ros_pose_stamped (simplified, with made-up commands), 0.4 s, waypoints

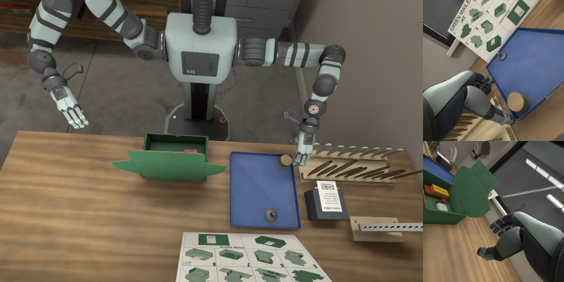R 408 -376 1032, 34 25 -91, 75 51 42, 46, tips 13 10 104, 17 69 105, 4 68 106, -10 69 102. L 450 383 934, 1 0 -100, -100 -1 -1, 77, tips 13 5 104, 17 -84 105, 3 -84 105, -11 -84 102. Base. Camera 759 14 1687, -41 6 -91, -3 100 7
right_pose: {position: {x: 0.4084, y: -0.3763, z: 1.0318}, orientation: {x: 0.457, y: 0.863, z: 0.196, w: 0.093}}
right_gripper: {position: 0.0460}
right_thumb: {thumb_x: 0.0126, thumb_y: 0.0099, thumb_z: 0.1045}
right_index: {index_x: 0.0174, index_y: 0.0687, index_z: 0.1052}
right_middle: {middle_x: 0.0036, middle_y: 0.0683, middle_z: 0.1057}
right_ring: {ring_x: -0.0102, ring_y: 0.0686, ring_z: 0.1017}
left_pose: {position: {x: 0.4497, y: 0.3828, z: 0.9337}, orientation: {x: -0.710, y: 0.704, z: -0.003, w: 0.002}}
left_gripper: {position: 0.0765}
left_thumb: {thumb_x: 0.0127, thumb_y: 0.0052, thumb_z: 0.1043}
left_index: {index_x: 0.0175, index_y: -0.0839, index_z: 0.1054}
left_middle: {middle_x: 0.0033, middle_y: -0.0839, middle_z: 0.1052}
left_ring: {ring_x: -0.0107, ring_y: -0.0844, ring_z: 0.1024}
base: {forward: 0.0000, left: 0.0000, turn_left: 0.000}

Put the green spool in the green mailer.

right_pose: {position: {x: 0.4085, y: -0.3760, z: 1.0320}, orientation: {x: 0.453, y: 0.865, z: 0.195, w: 0.093}}
right_gripper: {position: 0.0463}
right_thumb: {thumb_x: 0.0127, thumb_y: 0.0097, thumb_z: 0.1045}
right_index: {index_x: 0.0180, index_y: 0.0679, index_z: 0.1058}
right_middle: {middle_x: 0.0036, middle_y: 0.0685, middle_z: 0.1057}
right_ring: {ring_x: -0.0101, ring_y: 0.0688, ring_z: 0.1017}
left_pose: {position: {x: 0.4497, y: 0.3828, z: 0.9187}, orientation: {x: -0.713, y: 0.701, z: -0.002, w: 0.001}}
left_gripper: {position: 0.0742}
left_thumb: {thumb_x: 0.0127, thumb_y: 0.0032, thumb_z: 0.1044}
left_index: {index_x: 0.0175, index_y: -0.0819, index_z: 0.1054}
left_middle: {middle_x: 0.0033, middle_y: -0.0819, middle_z: 0.1051}
left_ring: {ring_x: -0.0107, ring_y: -0.0834, ring_z: 0.1024}
base: {forward: 0.0001, left: 0.0003, turn_left: 0.000}
